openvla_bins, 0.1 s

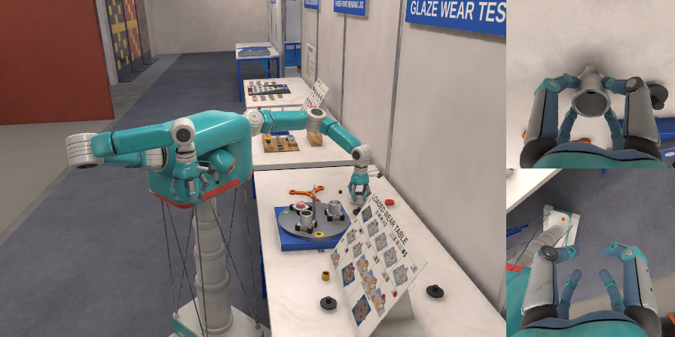R -194 90 1275, 4 92 39, -94 16 -29, 44, tips 0 -29 123, 29 0 123, 0 29 123, -29 0 123. L 483 130 1886, 4 92 40, 68 27 -68, 43, tips 0 29 122, 28 0 122, 0 -27 122, -28 0 122. Base. Camera 897, -4 -92 -38

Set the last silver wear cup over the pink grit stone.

128 128 128 128 128 128 90 128 128 128 128 128 128 128 128 128 128 128 128 123 119 122 128 129 128 57 128 128 128 128 128 128 128 128 128 128 128 128 128 128 128
